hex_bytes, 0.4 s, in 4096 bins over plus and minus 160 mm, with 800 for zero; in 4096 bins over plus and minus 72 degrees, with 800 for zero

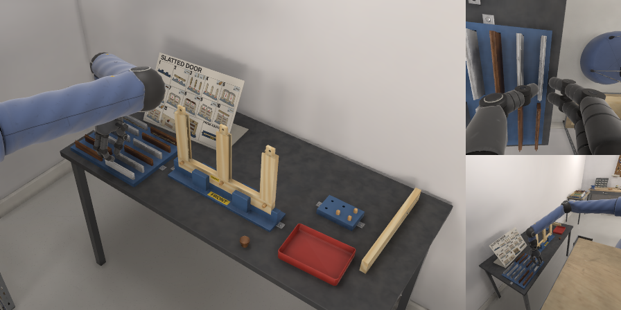R -445 1250 1513, -4 100 -7, -59 -8 -80, 17, tips 0 -20 177, 15 19 178, -15 19 178. Base. Camera 1331, 0 64 77, 100 0 0

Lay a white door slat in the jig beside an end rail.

8087FD80D7FD8057F9E33800800800800800800800800800800800800
